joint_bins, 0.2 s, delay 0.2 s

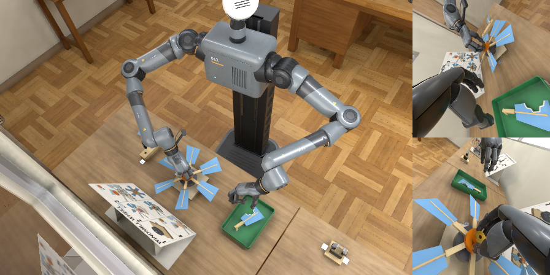R joints 57 56 -76 95 -93 34 162, 505 -35 110, 0 1 -100, 47 88 1, 25, tips 17 25 123, 25 67 125, 6 67 125, -13 42 57. L joints 7 74 -18 119 88 -46 -60, 528 275 170, 40 4 -92, -17 99 -3, 63, tips 16 -7 123, 27 -86 125, 6 -86 125, -13 -40 67. Torso joints 681. Base. Camera 948 499 1397, -42 -36 -83, -52 85 -10

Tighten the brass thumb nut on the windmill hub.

121 115 138 106 170 158 37 97 128 125 128 129 132 127 128 131 128 128 128 132 128 128 128 128 128 128 128 168 128 128 128 128 128 128 128 128 128 128 128 128 128 128 128 128
